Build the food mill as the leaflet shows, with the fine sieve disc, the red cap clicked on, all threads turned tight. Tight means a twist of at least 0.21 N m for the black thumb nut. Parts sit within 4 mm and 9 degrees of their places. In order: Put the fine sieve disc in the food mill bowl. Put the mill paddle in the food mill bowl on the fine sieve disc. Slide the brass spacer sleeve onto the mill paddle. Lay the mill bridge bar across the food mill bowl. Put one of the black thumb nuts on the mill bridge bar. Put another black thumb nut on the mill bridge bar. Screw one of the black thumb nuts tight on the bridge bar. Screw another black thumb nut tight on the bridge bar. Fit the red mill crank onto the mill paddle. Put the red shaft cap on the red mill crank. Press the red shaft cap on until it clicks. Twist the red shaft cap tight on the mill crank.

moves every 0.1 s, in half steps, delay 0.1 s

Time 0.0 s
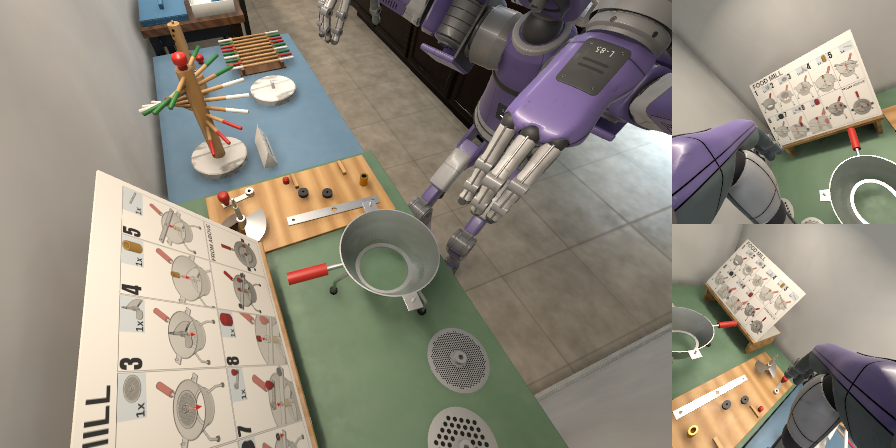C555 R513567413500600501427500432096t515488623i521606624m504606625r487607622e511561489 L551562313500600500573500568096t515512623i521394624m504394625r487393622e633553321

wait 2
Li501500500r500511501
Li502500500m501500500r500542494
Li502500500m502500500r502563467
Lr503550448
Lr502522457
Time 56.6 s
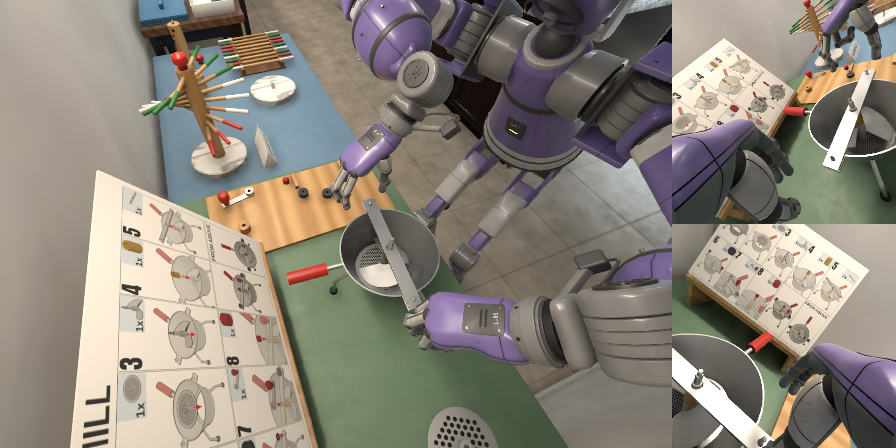C555 R516615350501600496412499453066t515504625i523585626m506584625r490540566e513555432 L541609280500600500595500469026t515473625i523433626m506433625r490460566e628581297

R450518589504480502500t500510500i500489500m500495500
R451518588504480500500t500512500i500495500m500495500e494526613
R450520589504480500500t500501500i500499500m500499500e503530613
R452524584502482501500t500504499i500497499m500494499r500500499e509538604
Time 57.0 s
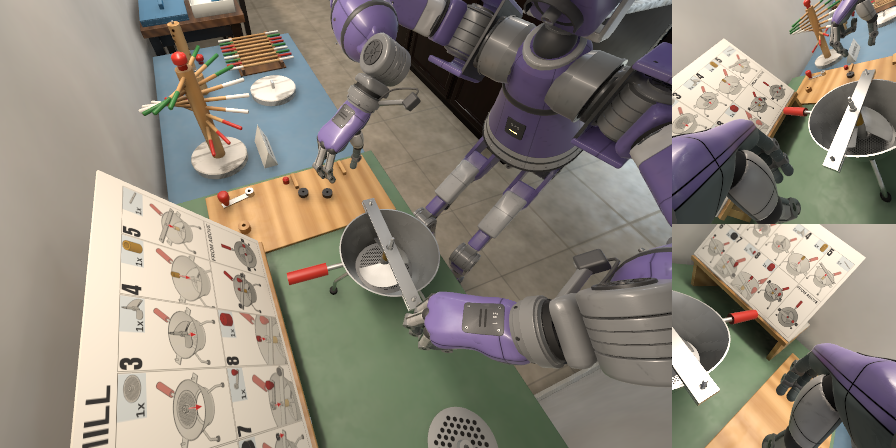C555 R505619370501600499420500440044t515515625i523574626m506575625r490540566e509561457 L541609280500600500595500469026t515473625i523433626m506433625r490460566e628581297

R463550565502486501500t500501500i500498500m500498500r500500501
R478578541502492501500t500505500r500500501
R490592518502496501500t500505500
R498590505t500506499i500497499m500498499r500500499
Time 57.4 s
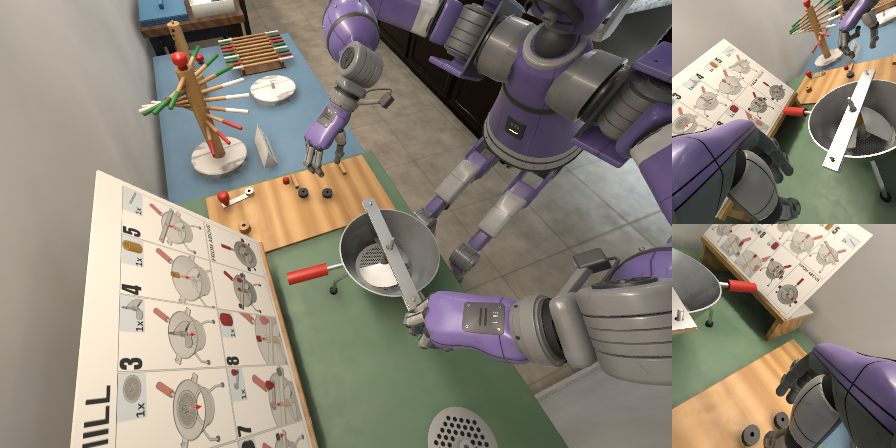C555 R499632383500600500426500433040t515518624i523573626m506572625r490540566e510570474 L541609280500600500595500469026t515473625i523433626m506433625r490460566e628581297

R500576500t500502500i501500500m500501500r500500499
R500552500m500501500e495514487
R500528500
Rr500500501
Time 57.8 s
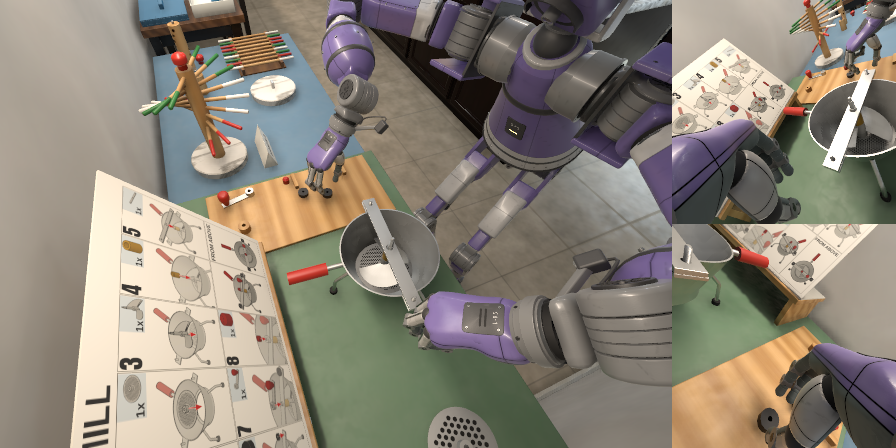C555 R499646383500600500426500433037t515521624i524573626m506573625r490540565e509576472 L541609280500600500595500469026t515473625i523433626m506433625r490460566e628581297

hold
hold
R501518498
R499534497
R498536499
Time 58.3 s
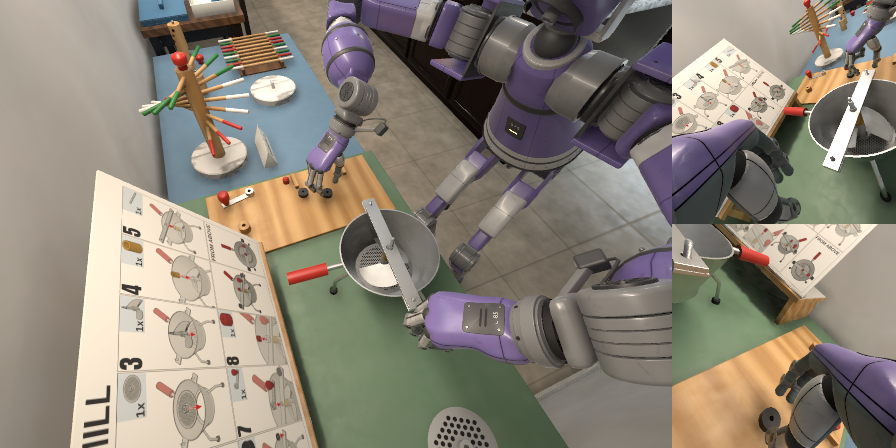C555 R499648383500600500426500433037t515521624i524573626m506573625r490540566e509577472 L541609280500600500595500469026t515473625i523433626m506433625r490460566e628581297

R500526500
R500516500
hold
hold
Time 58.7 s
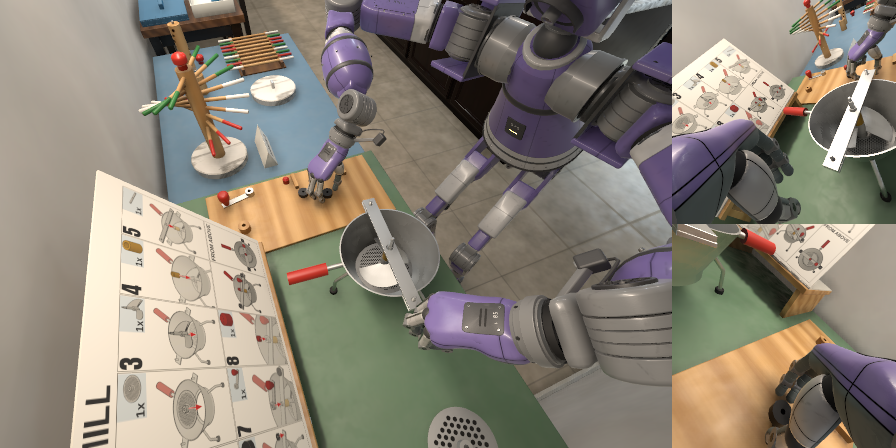C555 R498654383500600500426500433037t515521624i524573626m506573625r490540566e508580470 L541609280500600500595500469026t515473625i523433626m506433625r490460566e628581297

hold
Rt500505500i500494500m500495500
hold
Ri499493500m500495500
Rt500504500i499493500m500495500
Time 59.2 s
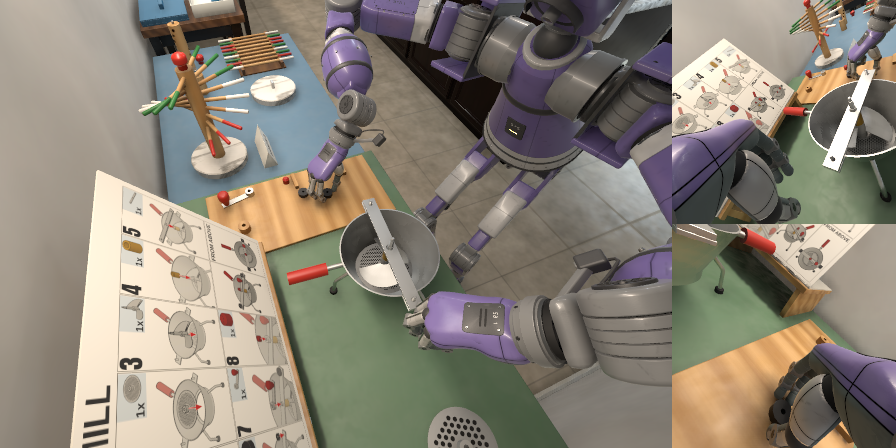C555 R498654383500600500426500433028t515525624i524567626m506568625r490540566e508580470 L541609280500600500595500469026t515473625i523433626m506433625r490460566e628581297

Ri500494499m500495500
Rt500504500i500493499m500495500
Rt500499500i500499500m500495500
Rt500504499i499498499m500499499r500500499
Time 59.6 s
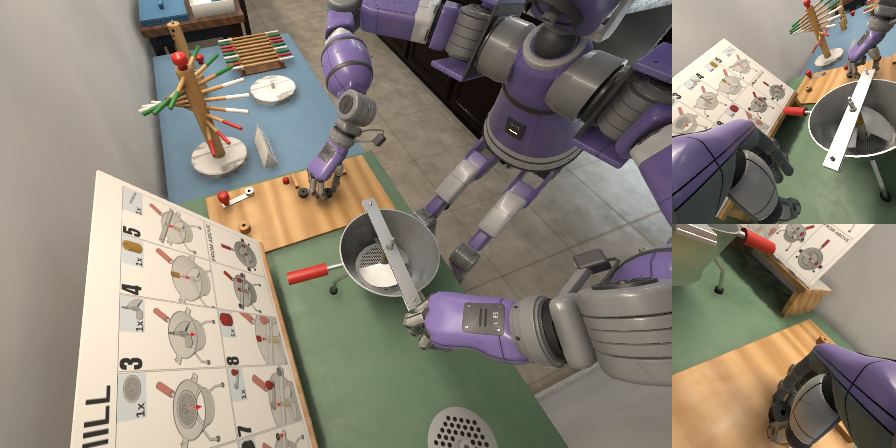C555 R498654383500600500426500433021t515526625i524561626m506564626r490540566e508580470 L541609280500600500595500469026t515473625i523433626m506433625r490460566e628581297

Rt501510498i499497499m500498499r500500497
hold
R500484500i500496499m500497499r500500497 L503500497
R500454500t500509498i499494499m500495498r500500497 L508500492500498500500
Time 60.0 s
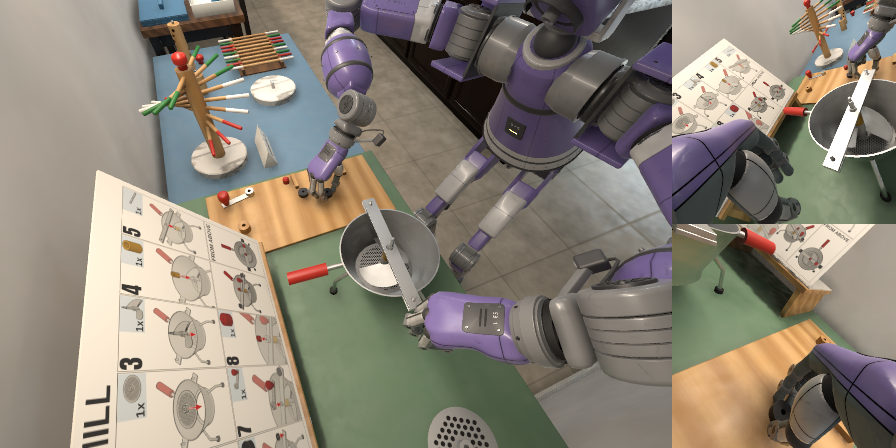C555 R498654383500600500426500433020t516528624i524562626m506564626r490540564e508580470 L541609280500600500595500469026t515473625i523433626m506433625r490460566e628581297

R500424500r500500497 L511500490
R500404500i499494498r500500497e511458516 L512500488500498500500
R504398491t501510498r500501497e509450504 L515500485500496500500
R514402473500498500500 L516500483500496500500
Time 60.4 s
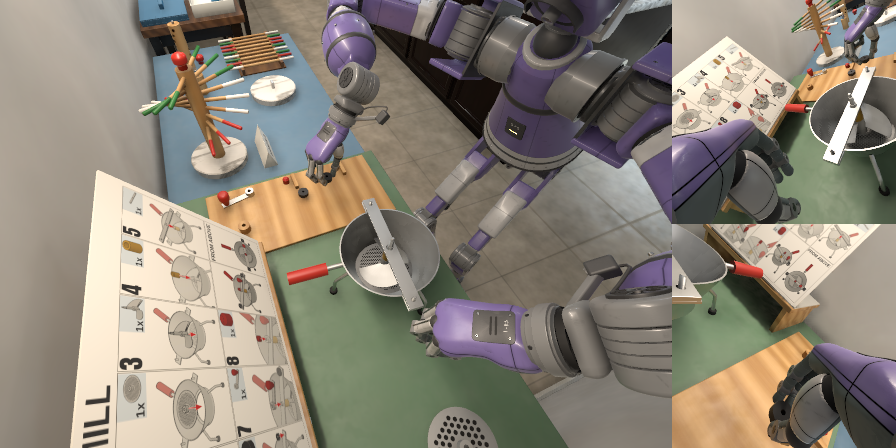C555 R498636382500600500426500433019t515528624i524561626m506564625r490541560e509574473 L544609278500600500596500471026t515473625i523433626m506433625r490460566e629581297

R525424448500496500500t501511497r500501497 L517500481500496500500
R536450422501494498500 L520500480500496500500
R545466406501492498500 L520500478500496500500
R547474403500490500500r500501499e500466400 L518502479500496500500
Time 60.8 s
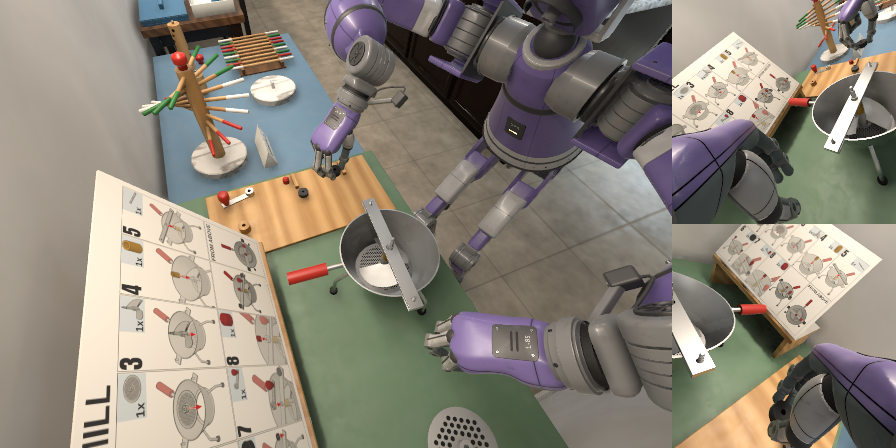C555 R505621369500600500428500430019t515528624i524561625m506564625r490542557e509564464 L548609274500600500596500474026t515473625i523433626m506433625r490460566e632582297

R546474404499490502500e508466403 L516500483
R547472403499492502500 L515500485500498500500
R548472401500492500500 L513500486500496500500
R547474403500490500500 L510500487
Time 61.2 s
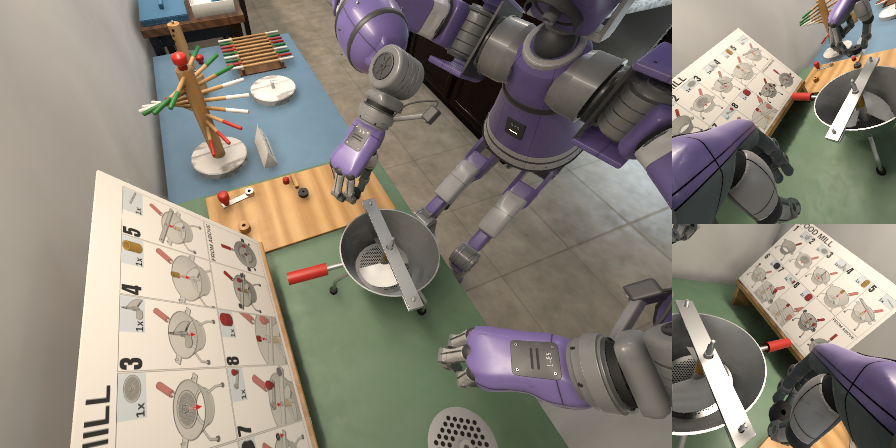C555 R515615348500600500433500426019t515528624i524561625m506564625r490543556e510558441 L551609270500600500597500476026t515473625i523433626m506433625r490460566e634582296

R546476404498490499500 L508498491500498500500
R548482405498492499500e537490411 L508498492
R547492403497492501500 L507500494
R547500403499492502500
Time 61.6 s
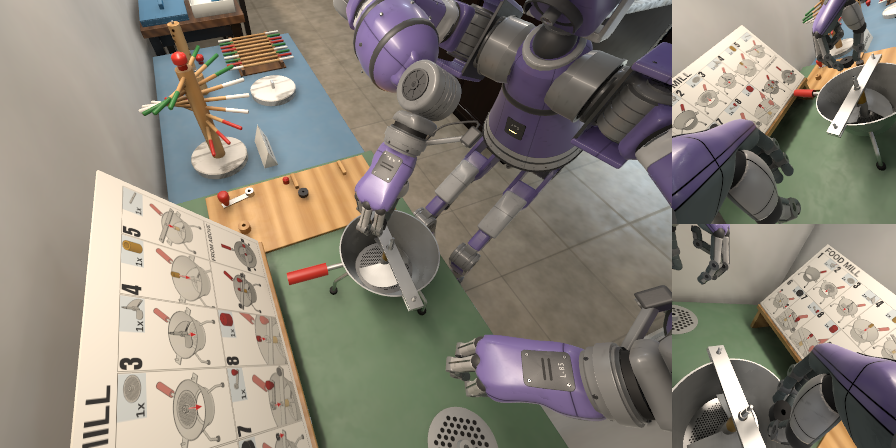C555 R525611326500600501438501421019t515528624i524561625m506564625r490543556e516555420 L553609268500600500597500477026t515473625i523433626m506433625r490460566e635582296

R546512404500492500500
R544522410498492499500
R536526422497492501500
R528520440497494501500
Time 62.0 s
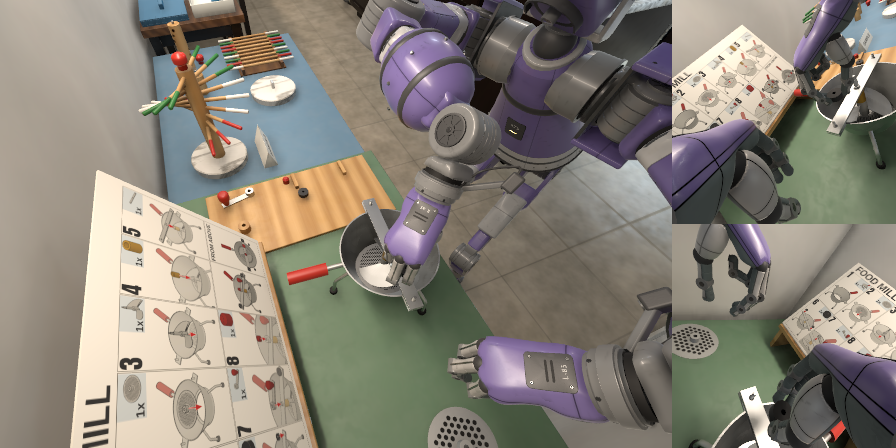C555 R535614306501600501443501418019t515528624i524561625m506564625r490543556e527559400 L553609268500600500597500477026t515473625i523433626m506433625r490460566e635582296

R519514462497496501500
R506506485
hold
hold
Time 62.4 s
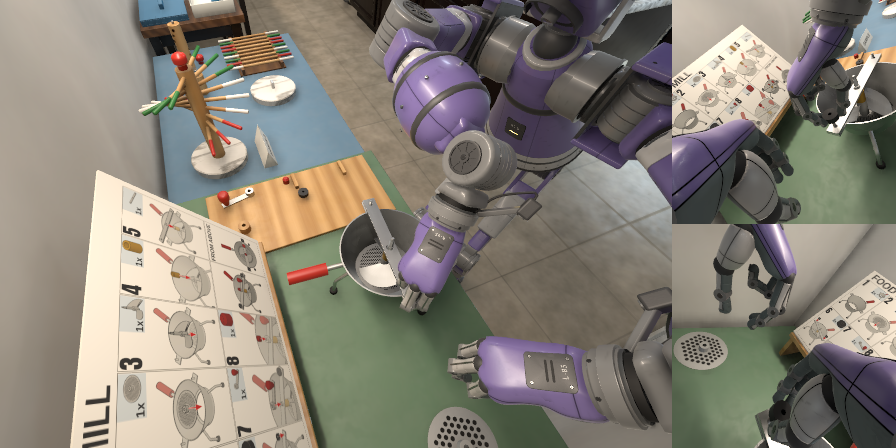C555 R538616299500600500445500416019t515528624i524561625m506564625r490543556e533563393 L553609268500600500597500477026t515473625i523433626m506433625r490460566e635582296

hold
hold
R498504499502500501500e500510496
R496510498504500502500e499520493
R499512497e499520493
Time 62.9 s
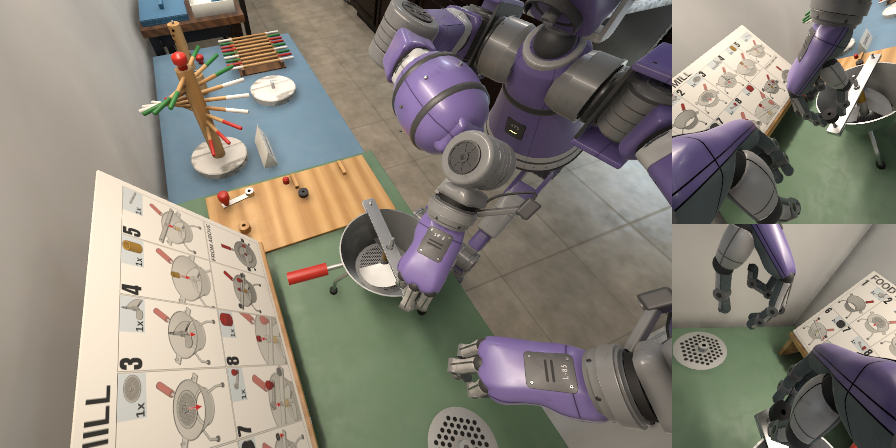C555 R538617299500600500445500416019t515528624i524561625m506564625r490543556e532564393 L553609268500600500597500477026t515473625i523433626m506433625r490460566e635582296

R500514500e495520496
R500514500e495520498
R500512500e496516498
R500508500
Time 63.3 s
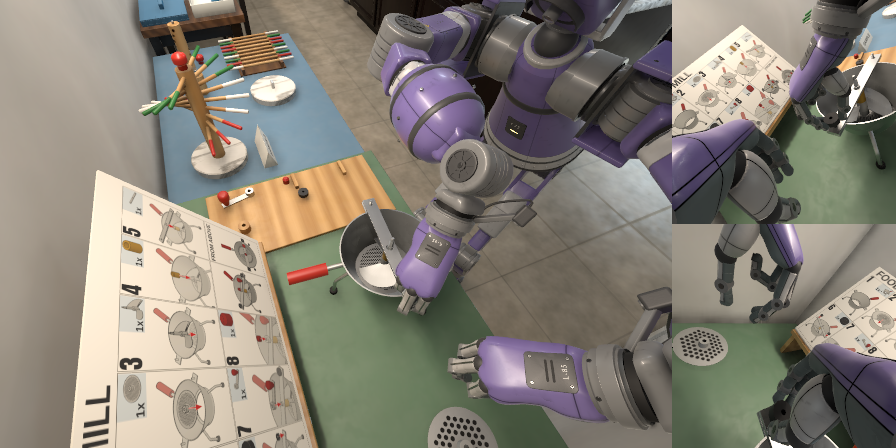C555 R538620298499600501446501416019t515528624i524561625m506564625r490543556e532569392 L553609268500600500597500477026t515473625i523433626m506433625r490460566e636581296

hold
hold
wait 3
Rt501505499i500498499m500497499
Rt499500500i500499500m500499500e497508501
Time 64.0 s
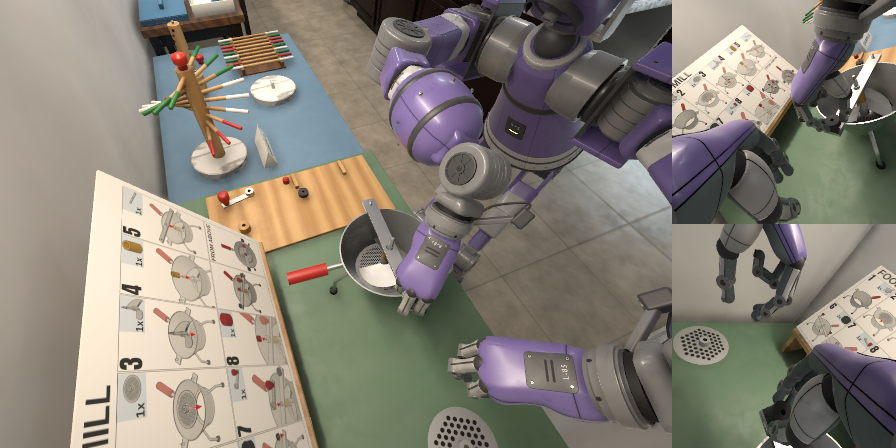C555 R538621298499600501446501416019t515528624i524561625m506563625r490543556e531570392 L553609268500600500597500477026t515473625i523433626m506433625r490460566e635582296

Rt500499500i500501500m500501500e496516498
R499496502t500499500i500502500m500502500
R494474508t500498500i500503500m500503500
R488452517t500497500i500503500m500503500
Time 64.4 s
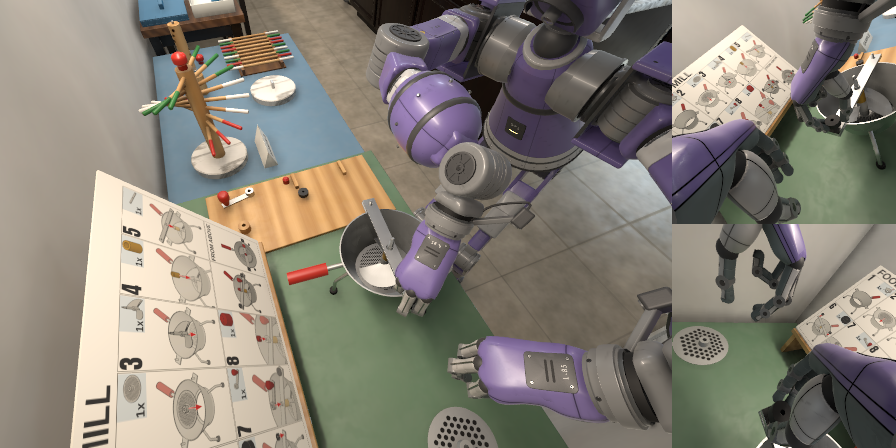C555 R538620298499600502445501416023t516526625i524563625m506565625r490543556e531572392 L553609268500600500597500477026t515473625i523433626m506433625r490460566e635582296

R473450543t500494500i499509500m500507500r500499504
R455462568500498500500t500496500r500498506
R444478583500496500500i500506500r500498507
R442490588i500501500r500499505
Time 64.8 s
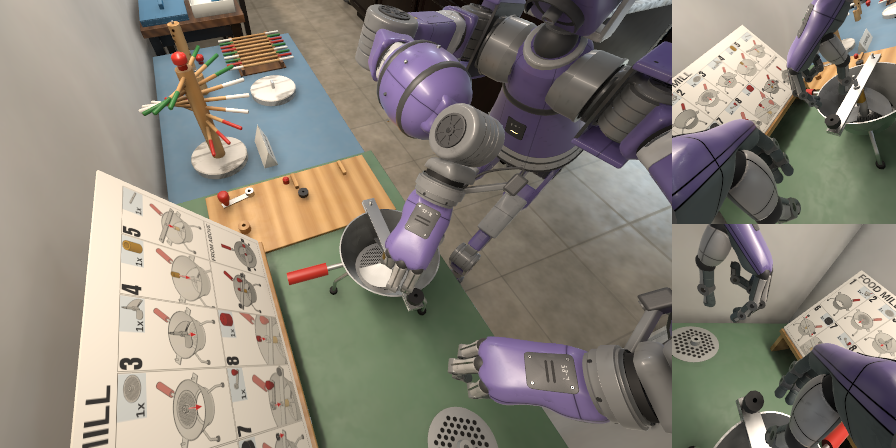C555 R532611307499600501446500416035t515521625i524572626m507571625r490541559e524566400 L553609268500600500597500477026t515473625i523433626m506433625r490460566e635582296

R443504586501498498500r500500504
R443512584501498498500
R443520586501496498500
R443524584
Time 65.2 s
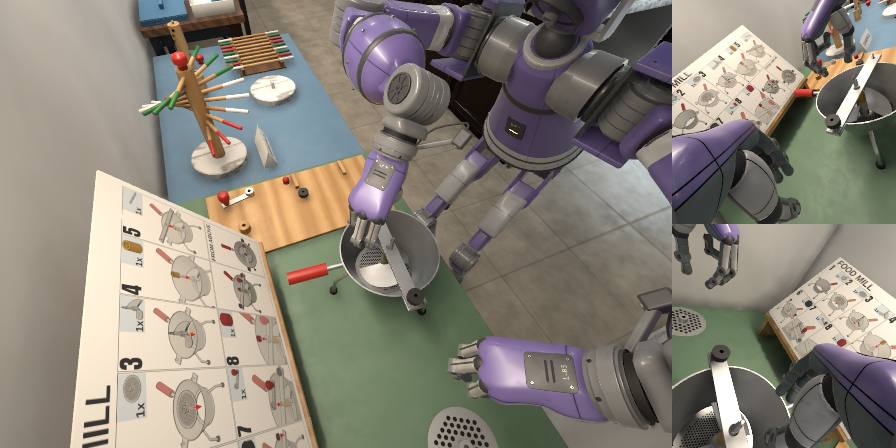C555 R519611327499600501448500415037t515521625i524573626m507573625r490541565e512567420 L553609268500600500597500477026t515473625i523433626m506433625r490460566e635582296

R443526584
R443526584500498500500
R443526584500496500500
R443526584
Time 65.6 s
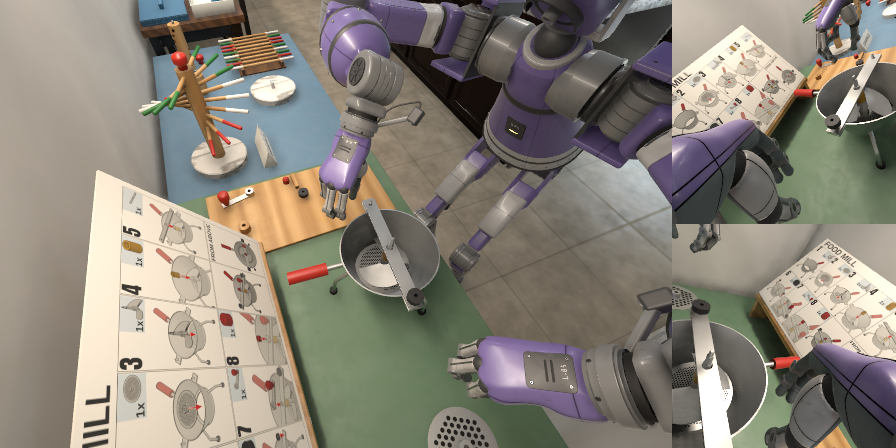C555 R507616345499600500449500414037t515520625i524573626m507573625r490541566e506572441 L553609268500600500597500477026t515473625i523433626m506433625r490460566e635582296

R443526584
R443526584501498498500
R443524584500496500500
R443526584
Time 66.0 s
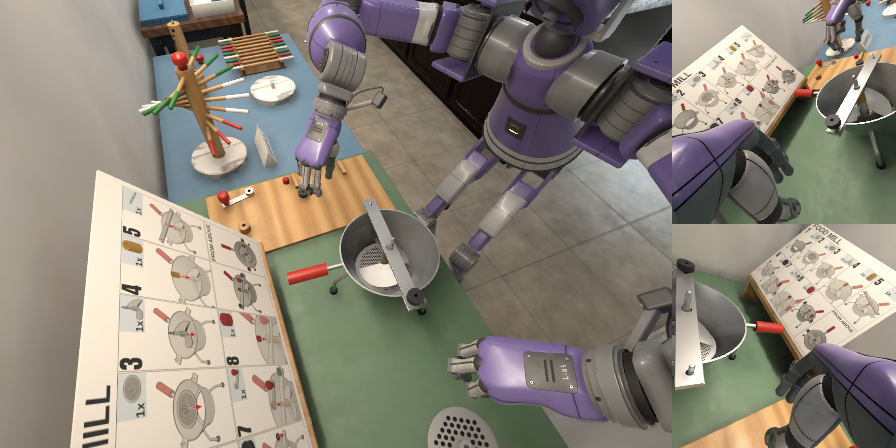C555 R495622364500600500451500413037t515520625i524573626m507573625r490541566e506578461 L553609268500600500597500477026t515473625i523433626m506433625r490460566e635582296

R447536577500498500500
R455550568501498498500e517516556
R473570541e511516531
R490582513
